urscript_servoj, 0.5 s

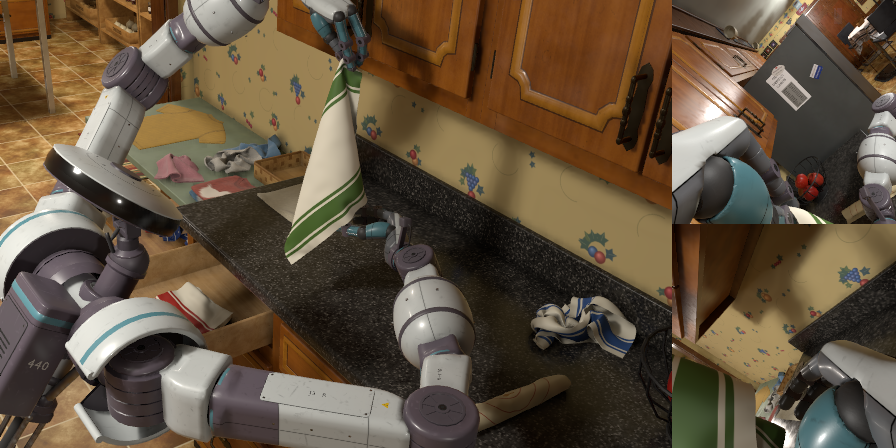R joints -55 126 92 110 157 -22 23, 704 19 1128, -39 92 -9, 92 39 -7, 66, tips 21 15 154, 30 101 155, 5 101 155. L joints -16 144 100 74 141 -72 -38, 690 41 1491, 25 -36 -90, 0 93 -37, 0, tips 21 -49 154, 29 -64 155, 5 -60 154. Torso joints 304. Base. Camera -305 -1171 1957, 55 68 -47, 79 -60 6
servoj([-0.9515, 2.2041, 1.6128, 1.9128, 2.7430, -0.3830, 0.4056]) # right
rq_move(114) # right
set_thumb([0.021, 0.015, 0.154]) # right
set_index([0.030, 0.101, 0.155]) # right
set_middle([0.005, 0.101, 0.155]) # right
servoj([-0.2866, 2.5083, 1.7371, 1.2873, 2.4580, -1.2589, -0.6668]) # left
rq_move(255) # left
set_thumb([0.021, -0.049, 0.154]) # left
set_index([0.029, -0.064, 0.155]) # left
set_middle([0.005, -0.060, 0.154]) # left
set_torso([0.304])
set_base([0.000, 0.000, 0.0000])

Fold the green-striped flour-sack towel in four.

servoj([-0.8632, 2.1930, 1.5188, 2.0091, 2.6020, -0.1935, 0.5896]) # right
set_middle([0.005, 0.102, 0.155]) # right
servoj([-0.2801, 2.5130, 1.7383, 1.2783, 2.4583, -1.2645, -0.6659]) # left
set_thumb([0.026, -0.086, 0.138]) # left
set_index([0.028, -0.040, 0.144]) # left
set_middle([0.007, -0.051, 0.149]) # left
set_torso([0.301])
